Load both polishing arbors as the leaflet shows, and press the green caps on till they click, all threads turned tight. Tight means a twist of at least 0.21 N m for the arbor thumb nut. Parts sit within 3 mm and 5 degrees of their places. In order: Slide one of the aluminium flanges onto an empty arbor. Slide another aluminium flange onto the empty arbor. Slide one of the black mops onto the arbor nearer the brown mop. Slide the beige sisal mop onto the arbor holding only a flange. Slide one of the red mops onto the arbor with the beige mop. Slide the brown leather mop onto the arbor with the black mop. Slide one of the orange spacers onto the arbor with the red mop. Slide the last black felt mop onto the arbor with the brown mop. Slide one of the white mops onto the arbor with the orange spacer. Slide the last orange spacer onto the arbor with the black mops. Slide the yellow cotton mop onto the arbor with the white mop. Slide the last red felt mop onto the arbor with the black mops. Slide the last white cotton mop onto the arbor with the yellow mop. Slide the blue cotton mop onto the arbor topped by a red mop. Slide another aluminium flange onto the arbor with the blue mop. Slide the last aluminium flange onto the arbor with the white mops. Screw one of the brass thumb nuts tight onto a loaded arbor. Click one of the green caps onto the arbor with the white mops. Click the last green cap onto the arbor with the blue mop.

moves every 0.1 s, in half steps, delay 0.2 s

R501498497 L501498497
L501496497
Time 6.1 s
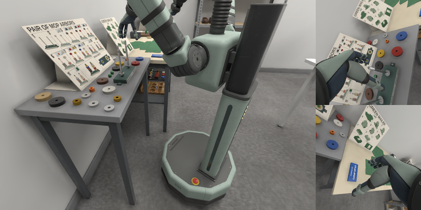C535 R512532524501600500423501564081t513490603i518589604m503590605r489590602e597487509 L460532450500600500577500436080t513510603i518411604m503411605r489410602e478482369

L502492499
L502488499
L502486499
L501490497
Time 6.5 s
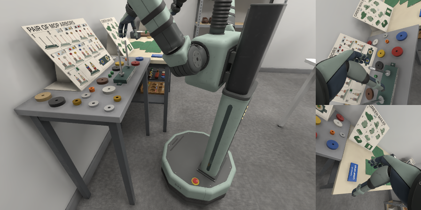C535 R512532524501600499423501564081t513490603i518589604m503590605r489590602e597487509 L460531450501600500577500436080t513510603i518411604m503411605r489410602e478482369

hold
hold
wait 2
R502500499
L503498497
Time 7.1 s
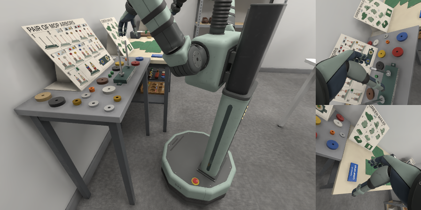C535 R512532524501600499423501564081t513490603i518589604m503590605r489590602e597487509 L460529450501600500577500436080t513510603i518411604m503411605r489410602e479481369

hold
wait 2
B501499504
B502498514
B505496528
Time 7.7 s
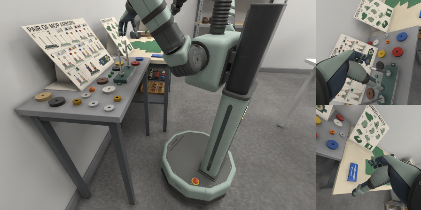C535 R512532524501600499423501564081t513490603i518589604m503590605r489590602e597487509 L461529450501600500577500436080t513510603i518411604m503411605r489410602e479481369

B507494542
B510492554
B511491563
B513491570
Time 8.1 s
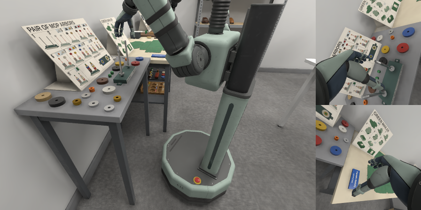C535 R501532521501600500417501557081t513490603i518589604m503590605r489590602e589487513 L457529442500600500583500444080t513510603i518411604m503411605r489410602e482481365

L502498498 B514490574
B514490575
B513490574
B512491570
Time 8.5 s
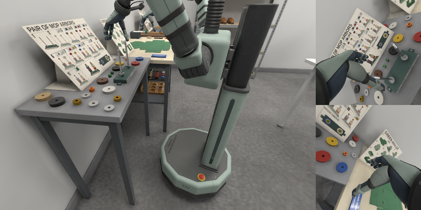C535 R477532511501600500408501538081t513490603i518589604m503590605r489590602e565487521 L450529425500600501593500462080t513510603i518411604m503411605r489410602e491481354

B511492561
B509493552
R502498498 B507494540
B505496527
